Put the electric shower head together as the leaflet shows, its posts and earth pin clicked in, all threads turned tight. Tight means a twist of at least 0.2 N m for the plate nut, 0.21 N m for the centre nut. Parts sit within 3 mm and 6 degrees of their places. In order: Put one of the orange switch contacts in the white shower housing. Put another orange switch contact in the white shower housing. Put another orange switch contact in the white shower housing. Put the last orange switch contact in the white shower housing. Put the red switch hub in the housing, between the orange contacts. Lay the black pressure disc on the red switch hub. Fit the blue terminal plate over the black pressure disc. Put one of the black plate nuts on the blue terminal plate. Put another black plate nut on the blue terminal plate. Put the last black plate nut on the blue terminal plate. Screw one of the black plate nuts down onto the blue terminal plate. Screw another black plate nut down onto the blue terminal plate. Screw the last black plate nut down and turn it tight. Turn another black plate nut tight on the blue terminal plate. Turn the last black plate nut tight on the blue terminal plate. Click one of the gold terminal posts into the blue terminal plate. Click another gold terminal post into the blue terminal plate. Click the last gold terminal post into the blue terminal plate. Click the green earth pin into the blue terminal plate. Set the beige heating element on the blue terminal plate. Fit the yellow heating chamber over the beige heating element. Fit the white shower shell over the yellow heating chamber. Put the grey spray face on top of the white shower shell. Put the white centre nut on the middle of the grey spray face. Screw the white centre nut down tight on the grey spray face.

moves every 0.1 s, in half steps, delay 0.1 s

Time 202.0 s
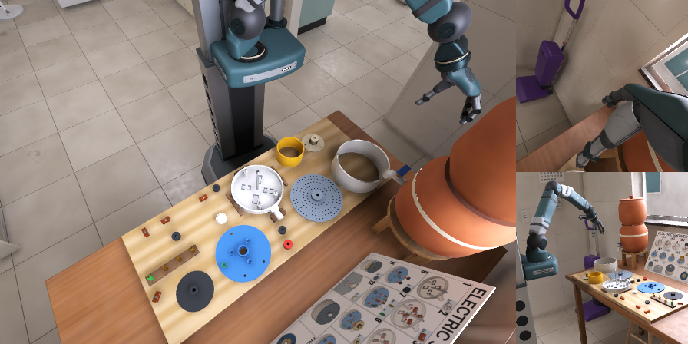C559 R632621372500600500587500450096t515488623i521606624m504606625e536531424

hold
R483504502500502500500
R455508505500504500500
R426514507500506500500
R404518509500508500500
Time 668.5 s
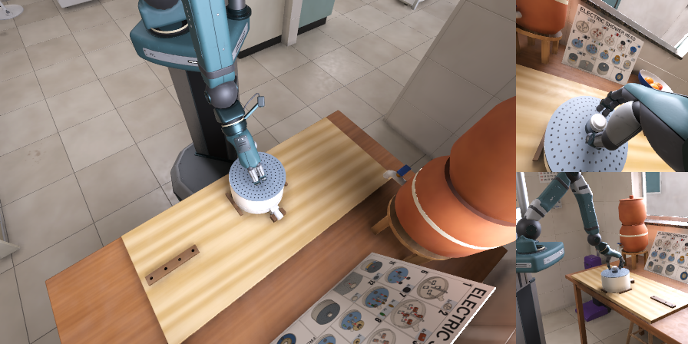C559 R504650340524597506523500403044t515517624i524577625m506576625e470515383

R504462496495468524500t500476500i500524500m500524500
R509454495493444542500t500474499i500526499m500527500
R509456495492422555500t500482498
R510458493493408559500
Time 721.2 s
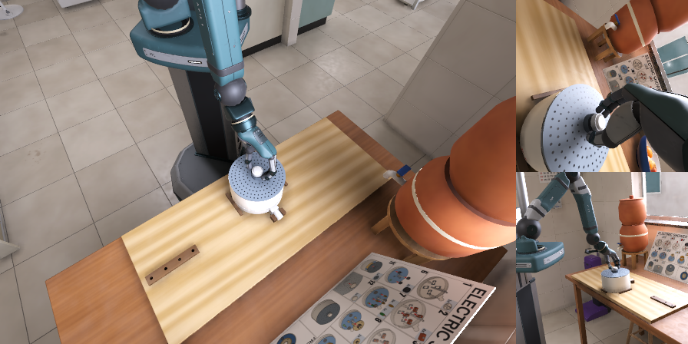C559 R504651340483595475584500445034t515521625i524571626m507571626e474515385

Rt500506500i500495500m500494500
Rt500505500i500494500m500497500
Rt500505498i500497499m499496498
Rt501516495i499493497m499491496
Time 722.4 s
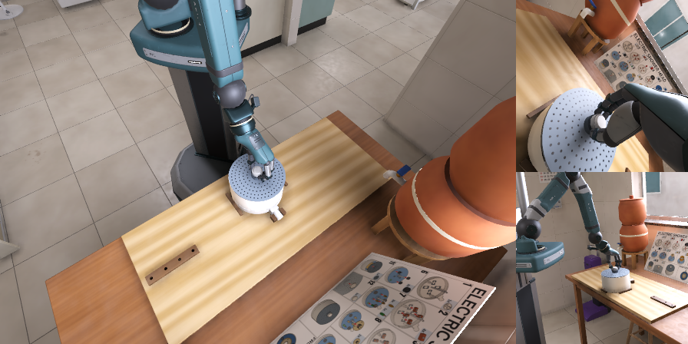C559 R505651340495600496562500421023t511527624i524564625m506566625e472514384

R492498497516546473500t508527490
R490498496515546472500t510527491i498490497
R489500497513544471500t512527491
R489500497511544471500
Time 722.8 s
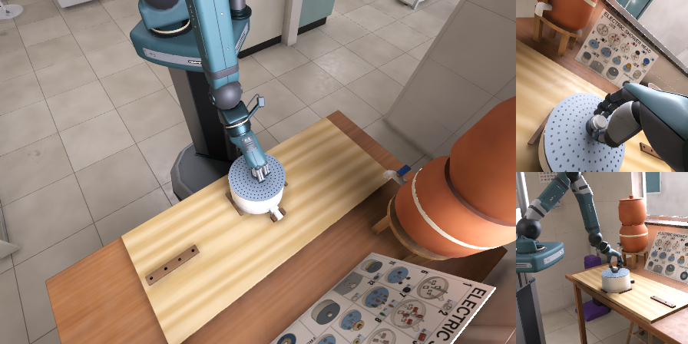C559 R505651340515599505534500406022t508528623i525564625m506567626e471515383

R489500497508534476500t515526491i497489496
R492500497505518487500
R493500498t517526491m499483493
hold
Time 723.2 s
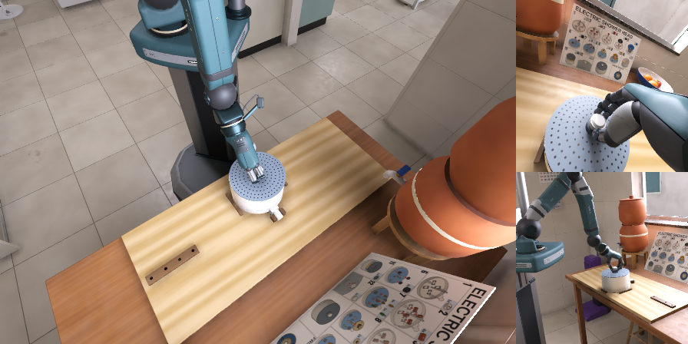C559 R504651340527596505519500402022t509528623i525565625m505566625e471516382

Ri497486495m500486494
hold
Rt516527490
Rt508514497i498493498m500493498
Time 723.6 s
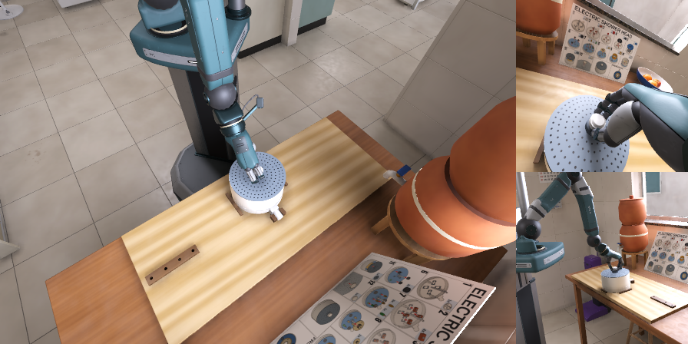C559 R504651340527596505519500402022t510528623i525565625m506566625e470516382

Rt499500500i500499500m499500500
Rt499498500i500502500m500502500
Rt500496500i500504500m500504500
Rt503491500i500509500m500509500
Rt505491501i499509500m500509500
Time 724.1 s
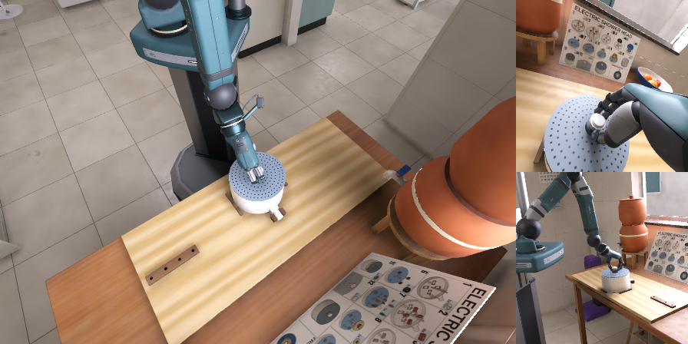C559 R504651340527596505519500402029t509525624i525569625m505569625e470516382

Rt505495501i499505500m501505500
hold
hold
hold
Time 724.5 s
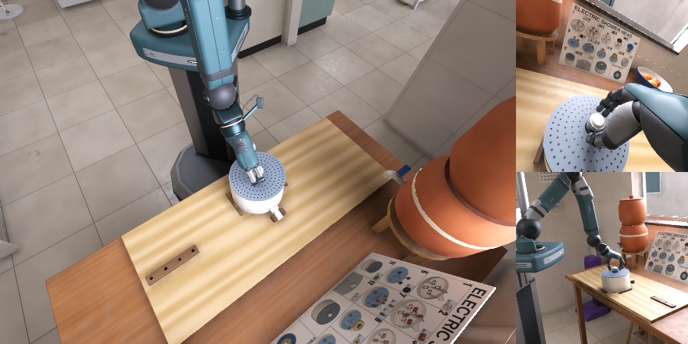C559 R504651340527596505519500402043t514518625i524576625m506576625e470516382

R506500500491468522500
R510500502482436545500t501500500
R510498504475420552500
R508498506469418549500
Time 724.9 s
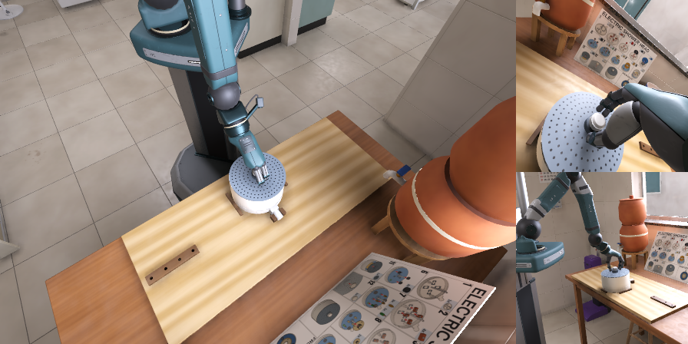C559 R504651340501600499553499415043t515518625i524576625m506576625e471515383

R505500509461420543500
R505502511457426539500
R504502507470452523500
hold
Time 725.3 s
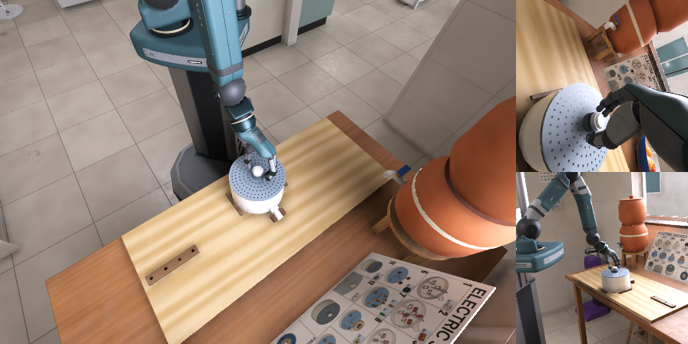C559 R504651340483593469587500451043t515518625i524576625m506576625e474515385

hold
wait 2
R501500501
R503500500
hold
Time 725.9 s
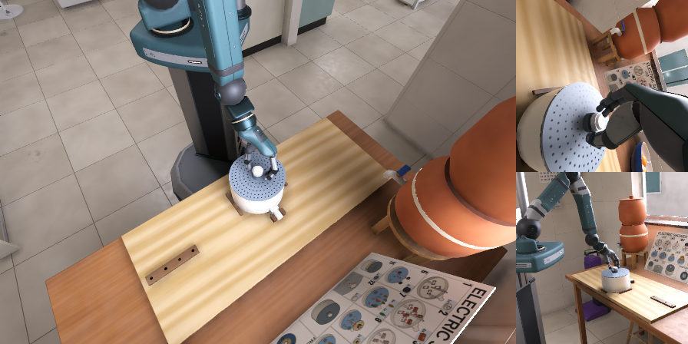C559 R505651340483593468588500452043t515518625i524576625m506576625e475515385

R501500501
hold
hold
Rt500505500i500495500m500495500
hold
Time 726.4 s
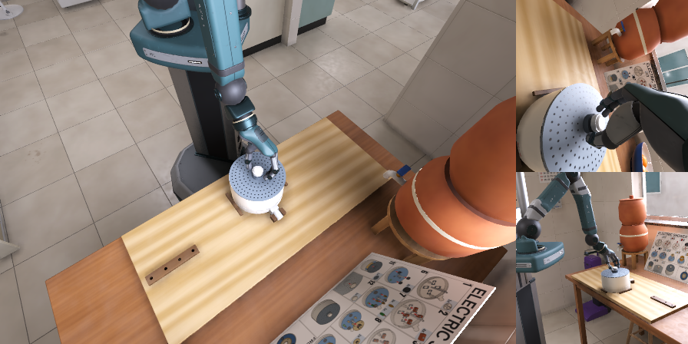C559 R505651340483593468588500452040t515519625i524575625m506575625e475515385

Rt500505500i500495500m500495500
Rt500505500i500495500m500495500
Rt500504500i500495500m500495500
Rt500501500i500495500m500495500
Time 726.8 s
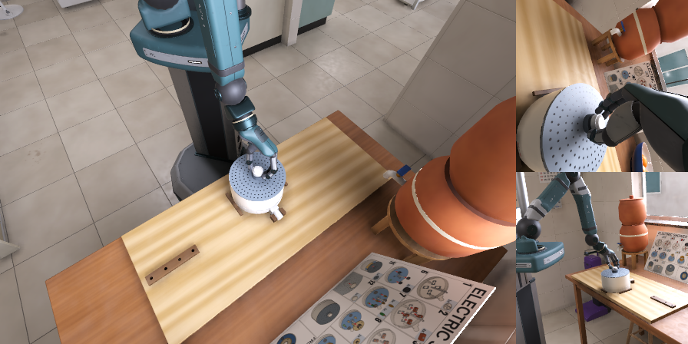C559 R505651340483593468588500452028t515524625i524568625m506568625e475515385

Rt500499500i500495500m500495500
Rt500506499i500498500m500497499
Rt501518495i499494498m500494497
Rt502528491i498489496m499489495
R499500499503502500500t503529489i498487495m499487494
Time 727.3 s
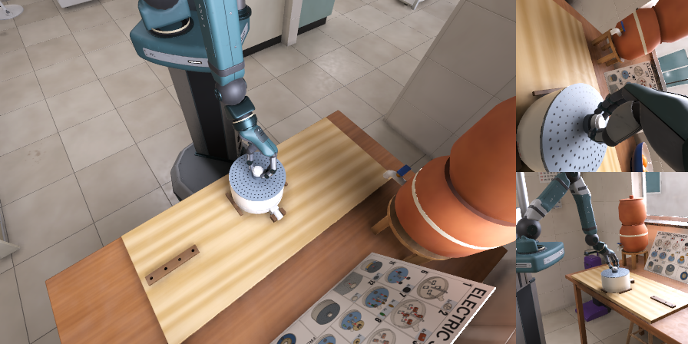C559 R505651340483593468588500452024t515526624i524565625m506566625e475516385

R500498497511516495500t503529490i498486495m499486494
R500496494520530486500
R497496494523540481500i498487496
R496496493525544479500t506529490
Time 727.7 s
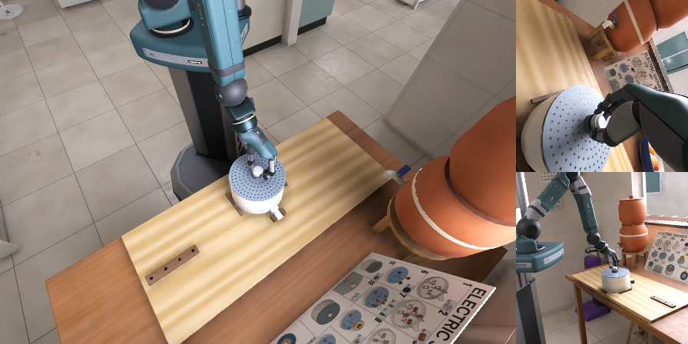C559 R505651340486598483578500437023t511527624i525564625m506565625e473515385

R495498491523544478500
R493498493520544478500t511529490
R492498494516544476500
R493498496515544475500
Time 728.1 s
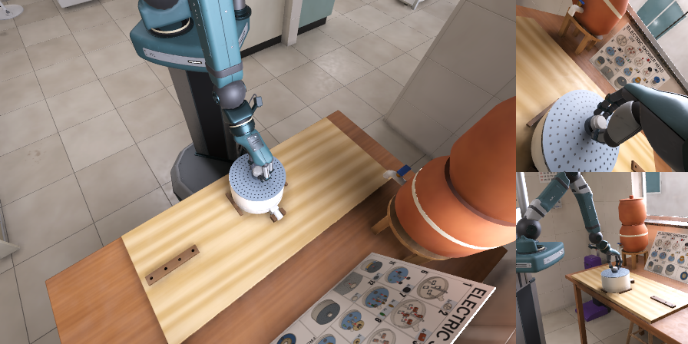C559 R505651340500600500554500416022t511527624i525563625m506566625e472515384

R492500497513544473500
R489500497512540475500t510529490i497490497m500485494
R492500497507526485500t512529490
hold
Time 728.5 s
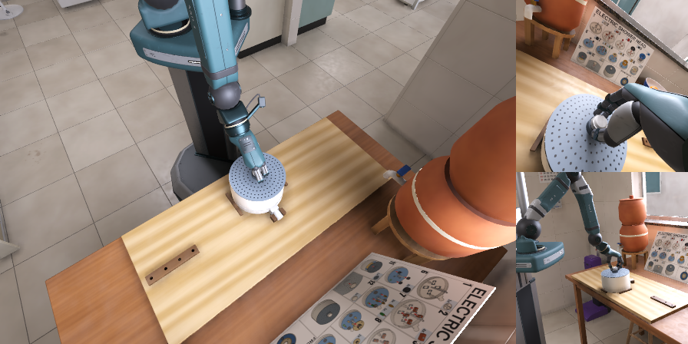C559 R505651340517598506531500405022t509527624i524563625m507567625e471515383

Rt514529490i497489496m499483493
R494500497500502500500
Rt515529489
hold
